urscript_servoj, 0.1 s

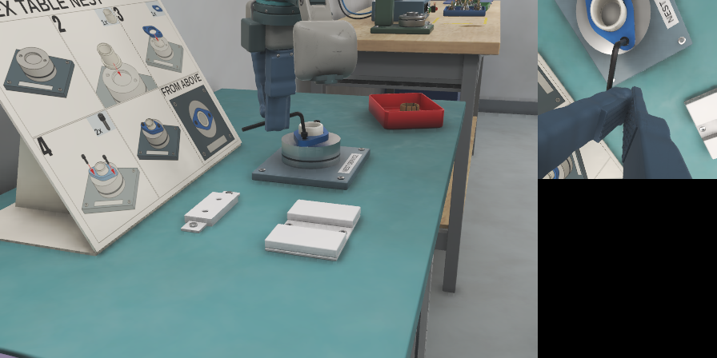R joints -30 47 100 -14 29 -24, 549 269 94, 12 -6 -99, -91 40 -14, 0. Torso joints 315. Camera 19 829 297, 65 -67 -35, -72 -69 -2
servoj([-0.5277, 0.8262, 1.7460, -0.2399, 0.5007, -0.4234])
rq_move(255)
set_torso([0.315])

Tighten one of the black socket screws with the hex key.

servoj([-0.5171, 0.8480, 1.7195, -0.2358, 0.5027, -0.4468])
